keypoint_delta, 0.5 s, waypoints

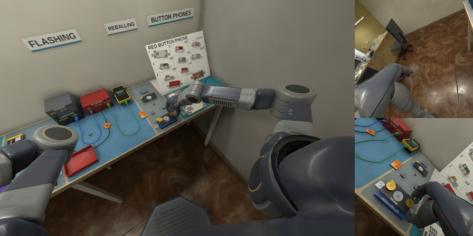R -18 546 466, 0 100 -1, -69 0 73, 31, tips 16 25 125, 25 72 126, 6 70 126, -10 40 66, -22 39 60. L -465 340 -149, -2 100 2, 35 -1 94, 96, tips 15 12 123, 21 -106 124, 4 -106 125, -13 -107 122, -28 -104 102. Base. Head -19 52. Camera 591, 0 78 62, 100 0 0

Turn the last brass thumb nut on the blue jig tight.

R463501490499499505505499499t500501500i499496499m500499499r500500500l500500500 L501500500499499501499499501 B500500499 E501500
